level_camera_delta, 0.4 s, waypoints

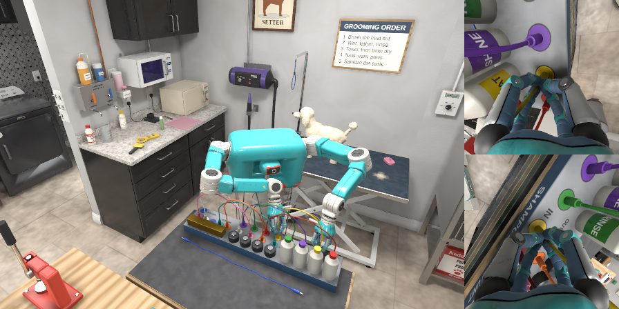R 206 934 948, 10 90 -42, -56 -30 -77, 2, tips 0 -5 121, 11 0 123, 0 10 123, -6 0 122. L 372 935 842, -22 93 -29, -14 26 95, 2, tips 0 4 120, 9 0 122, 0 -11 122, -7 0 121. Base. Camera 1923, 0 48 88, 100 1 0

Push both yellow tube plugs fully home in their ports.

R500500500500500500532t500482502i515500501m500514501r483500501 L500500501500500500544t500525504i521500501m500481501r479500502 B500500500
